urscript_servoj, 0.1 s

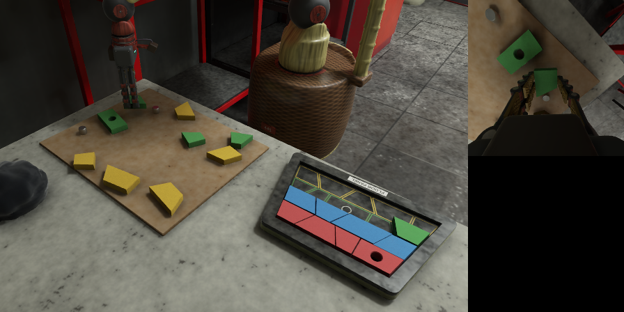R joints 31 17 33 87 1 42 14, 529 -302 68, 1 0 -100, -72 -69 -1, 50. Torso joints 107. Base. Camera 1138 609 709, -60 -49 -64, -65 76 2
servoj([0.5490, 0.2920, 0.5676, 1.5263, 0.0088, 0.7393, 0.2482])
rq_move(158)
set_torso([0.107])
set_base([0.000, 0.000, 0.0000])

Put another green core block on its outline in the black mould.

servoj([0.4950, 0.2169, 0.5592, 1.5798, -0.0020, 0.7769, 0.3275])
rq_move(169)
set_base([0.000, 0.000, -0.0002])
